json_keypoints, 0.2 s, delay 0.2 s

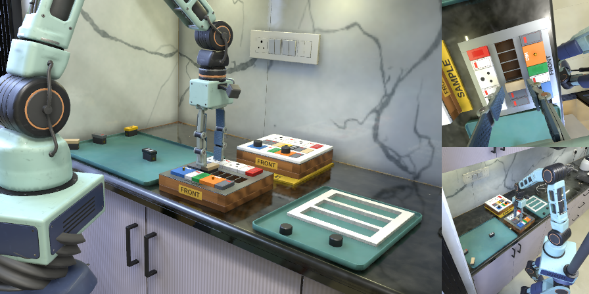R 345 -264 85, -1 0 -100, -89 46 1, 51. Base. Camera -719 -489 421, 94 18 -28, 19 -98 3
{"arm": {"points": [346.0, -264.6, 204.5, 376.7, -280.7, 84.2, 313.3, -248.2, 84.8]}, "base": [0.0, 0.0, 0.000]}

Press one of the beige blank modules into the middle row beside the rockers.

{"arm": {"points": [345.9, -265.1, 203.9, 376.5, -281.2, 83.5, 313.1, -248.7, 84.2]}}
